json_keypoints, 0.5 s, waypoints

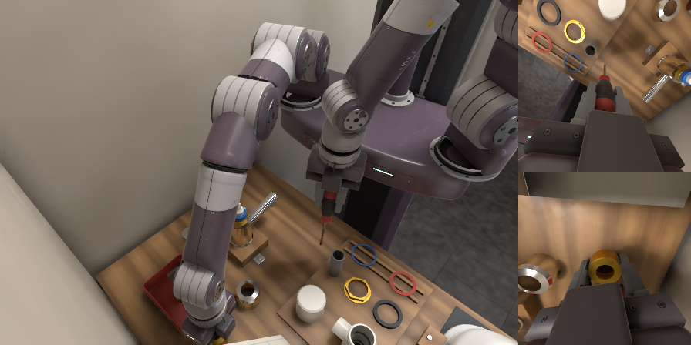R 554 -60 22, 1 0 -100, 100 9 1, 47. L 265 12 206, 1 0 -100, 30 -96 0, 29. Base. Camera 681 169 725, -55 -44 -71, -60 80 -3
{"right": {"points": [552.9, -60.0, 141.6, 520.6, -63.1, 21.2, 587.7, -57.4, 21.9]}, "left": {"points": [264.8, 11.7, 325.6, 272.6, -11.6, 205.6, 258.2, 35.1, 205.5]}, "base": [0.0, 0.0, 0.000]}

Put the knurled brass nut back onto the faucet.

{"right": {"points": [515.1, -76.1, 231.6, 491.1, -90.2, 111.4, 541.2, -62.4, 111.8]}, "left": {"points": [264.4, 11.3, 325.8, 268.0, 1.8, 205.8, 262.0, 20.9, 205.8]}, "base": [0.8, 0.1, 0.000]}
